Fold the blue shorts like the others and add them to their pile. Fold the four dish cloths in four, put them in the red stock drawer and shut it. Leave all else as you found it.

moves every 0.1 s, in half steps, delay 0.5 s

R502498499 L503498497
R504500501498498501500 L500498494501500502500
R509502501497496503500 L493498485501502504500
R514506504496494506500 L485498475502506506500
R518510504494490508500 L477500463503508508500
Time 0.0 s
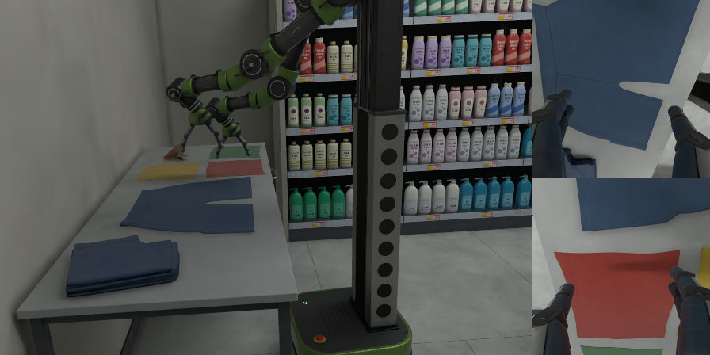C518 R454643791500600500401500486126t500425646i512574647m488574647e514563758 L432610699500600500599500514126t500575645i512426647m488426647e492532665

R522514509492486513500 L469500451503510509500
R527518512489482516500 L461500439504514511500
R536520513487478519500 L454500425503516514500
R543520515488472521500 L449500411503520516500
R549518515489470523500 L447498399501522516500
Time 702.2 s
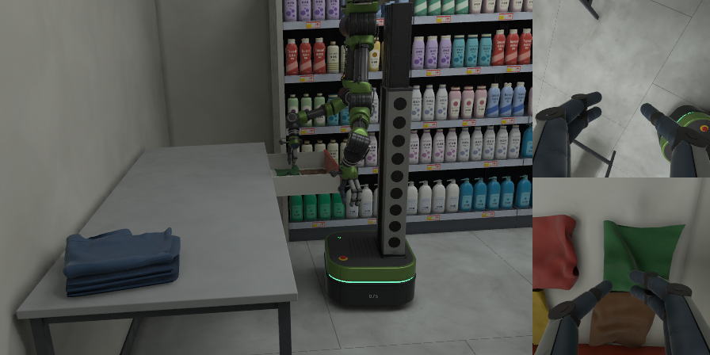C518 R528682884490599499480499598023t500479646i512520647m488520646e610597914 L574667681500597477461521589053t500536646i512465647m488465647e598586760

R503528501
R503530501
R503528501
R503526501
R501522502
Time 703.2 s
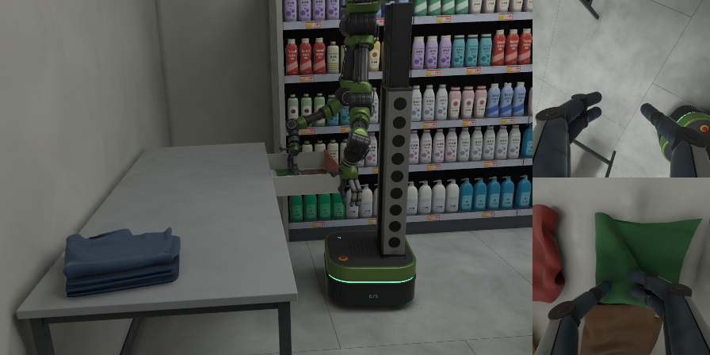C518 R528693884490599500480498598023t500479646i512520647m488520646e606597913 L574667681500597477461521589053t500536646i512465647m488465647e598586760

R501482502
R503470501
R503458501t500501500
R504446501500498500500i500499500m500499500
R506436498501498502500i500499500m500500501
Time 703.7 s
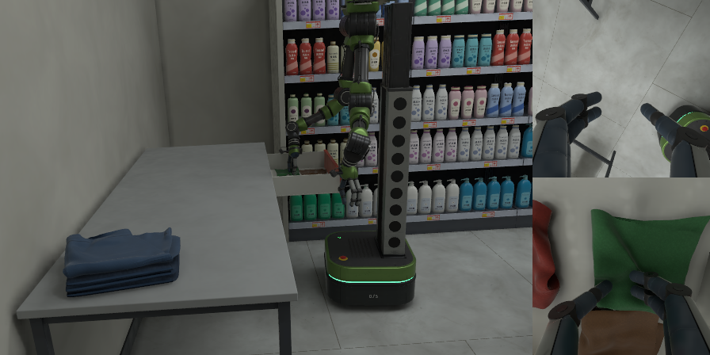C518 R528695884490599500480498598023t500479646i512520647m488520646e605597913 L574667681500597477461521589053t500536646i512465647m488465647e598586760

R511432496499496504500t500505498i500496499m500497499
R518432492499496504500t500503500i500497500m500497500
R520438491499496504500t500505498i500496499m500495498
R520446491t500500501i500499500m500498500
R518458492501498502500t500503499i500497499m500497499
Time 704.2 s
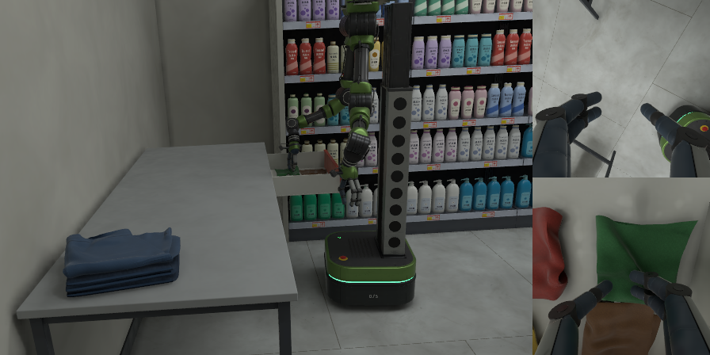C518 R528687884489599500480498598022t500480646i512519647m488519646e609597913 L574667681500597477461521589053t500536646i512465647m488465647e598586760

R515468493501498502500t500498501i500501501m500502501
R511480496t500503499i500497500m500498500
Rt500498501i500501501m500501501
R503496501t500499501
hold
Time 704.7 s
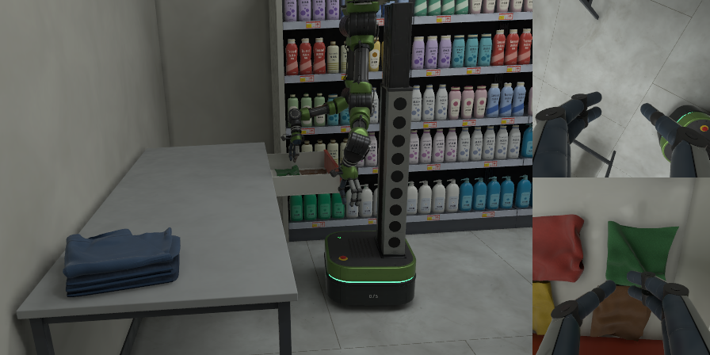C518 R531675882487599499478498597015t500484645i512516646m488516646e617597915 L574667681500597477461521589053t500536646i512465647m488465647e598586760

hold
hold
R508496499
R516492497t500501500i500499500m500499500
R527488493501498502500
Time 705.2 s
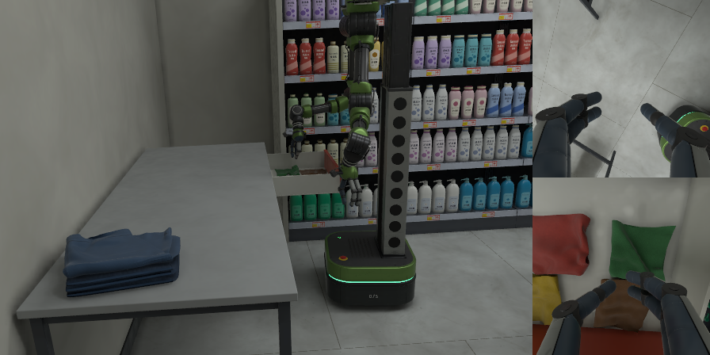C518 R532671882486599499477497597015t500483646i512516647m488516647e619597915 L574667681500597477461521589053t500536646i512465647m488465647e598586760

R537484490501496502500
R549480484499496504500t500501500i500499500m500499500
R559476480499494504500
R570474477499494504500t500504498i500497499m500497499
R578474476501494504500t500503500i500497500m500497500
R586480473501494504500t500505498i500496499m500496499
R588484473500494506500t500501501i500498501m500498501
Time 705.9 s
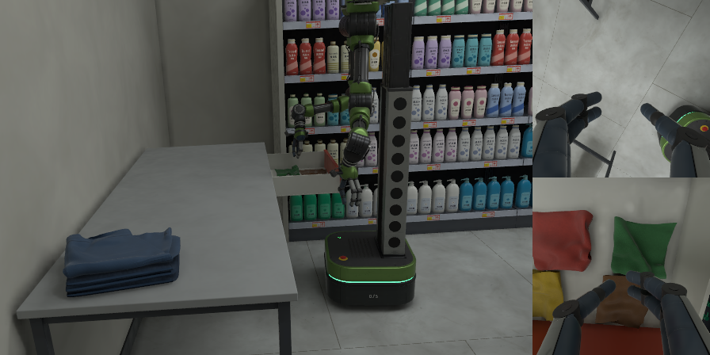C518 R537670880485599500476497597014t500484646i512515647m488515647e624597916 L574667681500597477461521589053t500536646i512465647m488465647e598586760

R589490470500494506500t500504499i500497499m500497499
R591496470500494506500t500500501i500500501m500499500
R591498470500494506500
R593500469500494506500i500501500m500501500
R593500469500494506500i500499500m500500501
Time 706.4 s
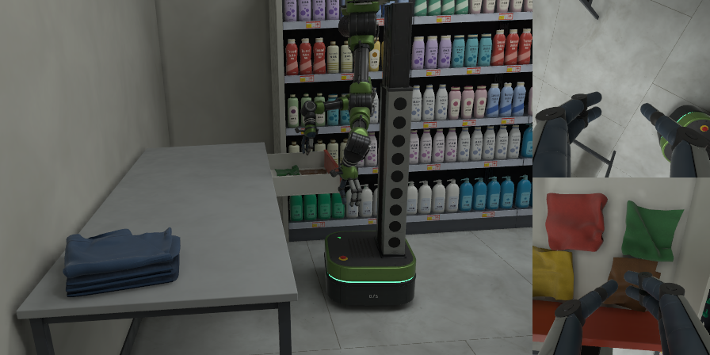C518 R551665875482598500472495596006t500488644i512512646m488512646e637594923 L574667681500597477461521589053t500536646i512465647m488465647e598586760

R592500471498496507500m500501500
R590500474497496505500t500503499i500497499m500498499
R589504477497496505500t500501500i500499500m500499500
R590518478498496507500
R587536483498498507500t500499501 L501498502
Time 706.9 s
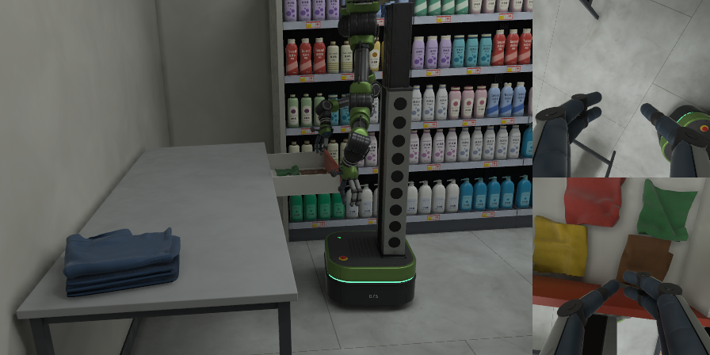C518 R570664868477597500468493595005t500489645i512511647m488511646e644590938 L574667681500597477461521589053t500536646i512465647m488465647e598586760

R566548489498500507500
R540552493498500507500
R518554498497502505500
R508550499497502505500
R504544501
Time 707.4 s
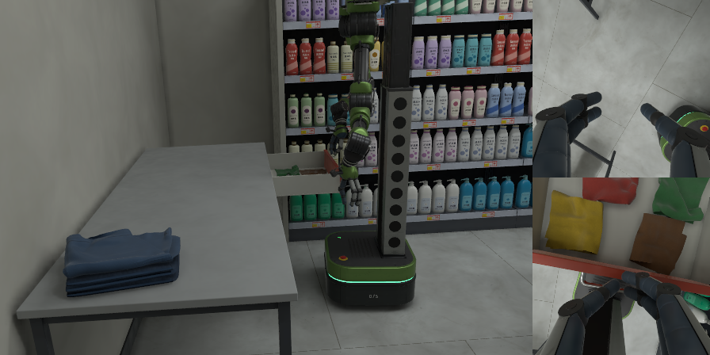C518 R588666863473596499466491594003t500490645i512510647m488510646e633586955 L574667681500597477461521589053t500536646i512465647m488465647e598586760

R501534502
R501522502499500503500
hold
hold
hold
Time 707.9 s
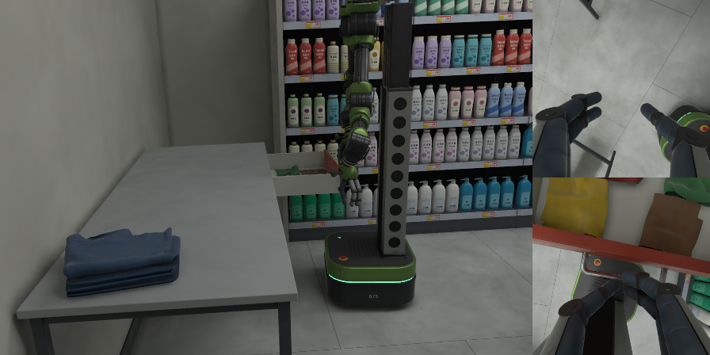C518 R594676862469595498468491594004t500489646i512510647m488510647e625587956 L574667681500597477461521589053t500536646i512465647m488465647e598586760

hold
hold
R496500501
R492500503
R490500501
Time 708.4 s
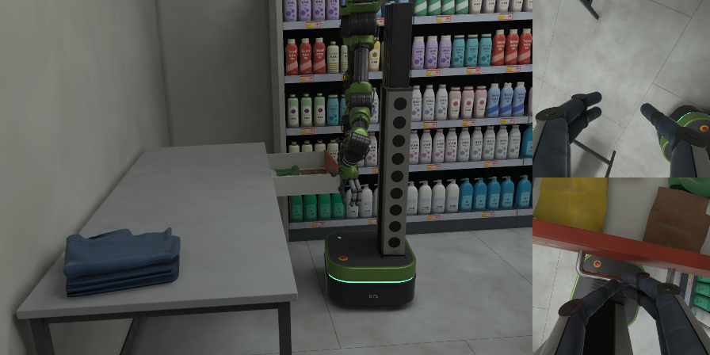C518 R594680861467594498468491594004t500489646i512510647m488510647e624588955 L574667681500597477461521589053t500536646i512465647m488465647e598586760

R487500500
R485500501
R484500501
R481500500501502502500
R479500501499502504500
R475500500499504504500
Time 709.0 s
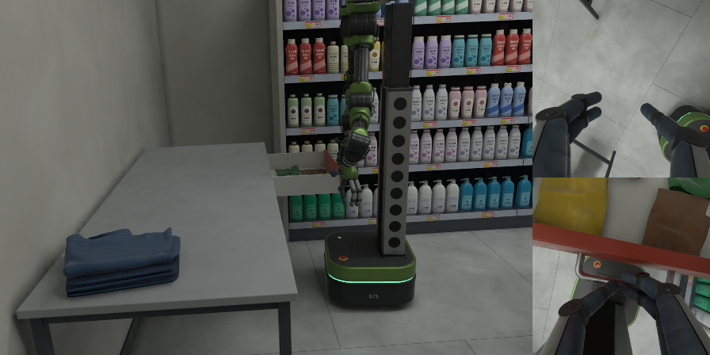C518 R593680861467594498468491594004t500489646i512510647m488510647e626588954 L574667681500597477461521589053t500536646i512465647m488465647e598586760

R468500500498502507500
R460500499498504507500i500502500
R455500498498504507500 L501498502
R446498497499504509500
R442498498497504509500i500503501
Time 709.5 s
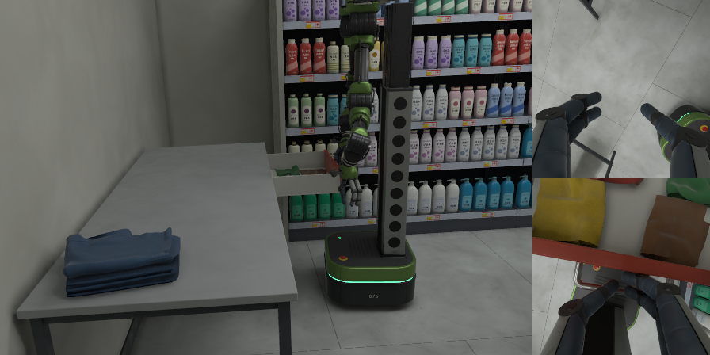C518 R589680861466594498469491595003t500489646i512509646m488510647e629588952 L574667681500597477461521589053t500536646i512465647m488465647e598586760

R438498498497504511500
R434500497496504512500
R432500498496506512500i500504502
R432500498496506512500
R432500498497506511500
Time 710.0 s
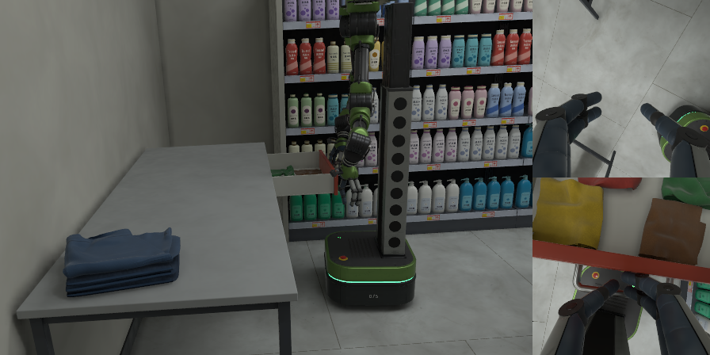C518 R580680861461592498472490596003t500489646i512508646m488510647e632590948 L574667681500597477461521589053t500536646i512465647m488465647e598586760

R432500498497506511500
R432500498497506511500i500504502
R432500498496504512500
R432500498496504512500i500505502
R432500498496506512500
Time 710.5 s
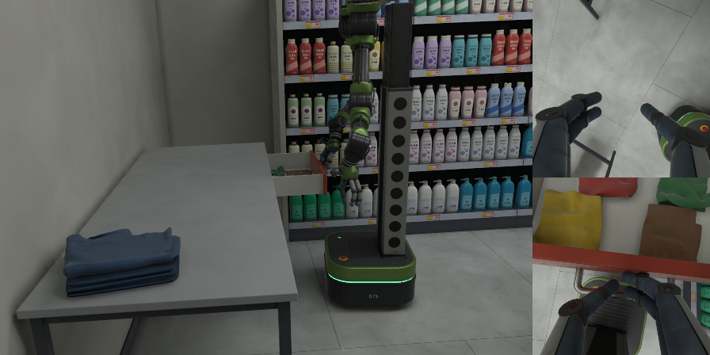C518 R566680860454589497476491597003t500489646i512509646m488510647e635592940 L574667681500597477460521589053t500536646i512465647m488465647e598586760

R432500499496506512500
R432500499496506512500
R432500499497504511500
R434500497497504511500
R434500497497504509500
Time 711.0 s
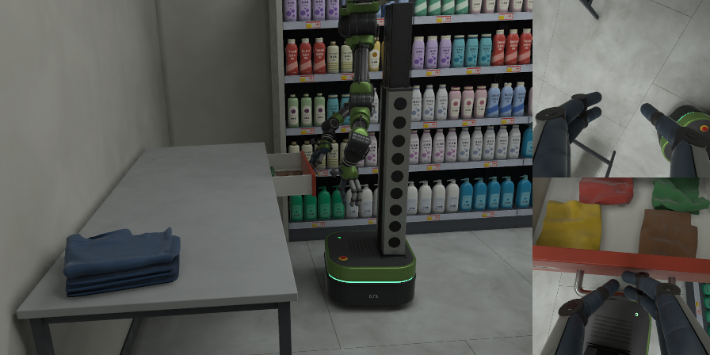C518 R552680859448585497481492598004t500489646i512510647m488510647e634594932 L574667681500597477460521589053t500536646i512465647m488465647e598586760

R434500497495506510500i500504501
R432500498495506510500
R432500498496506512500
R432500498496504512500
R434500497496504512500
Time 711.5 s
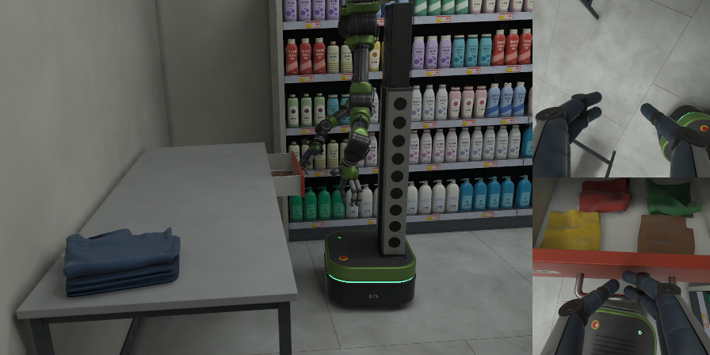C518 R539680858441581497484493599004t500489646i512510647m488510647e629596926 L574667681500597477460521589053t500536646i512465647m488465647e598586760

R436500498495504510500
R441500499495504510500
R445500499497504509500
R449500500496504508500
R457500498496502508500i500502501
